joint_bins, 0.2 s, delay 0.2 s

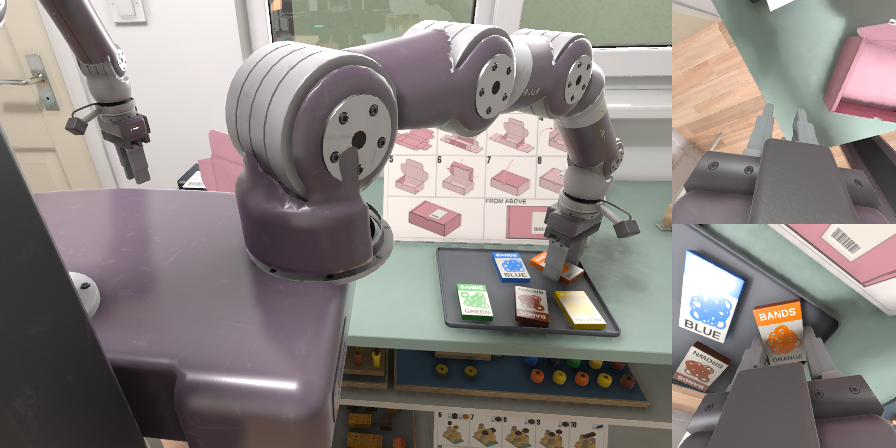R joints 45 88 -3 48 0 47 -87, 443 -567 17, -1 1 -100, 68 -74 -2, 49. L joints 11 52 -3 99 0 31 -43, 495 275 161, 1 0 -100, -52 -85 -1, 28. Torso joints 737. Base. Camera -253 -255 524, 84 14 -52, 14 -99 -4

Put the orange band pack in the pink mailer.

128 117 130 138 127 126 129 122 128 128 128 128 128 128 128 75 128 128 128 128
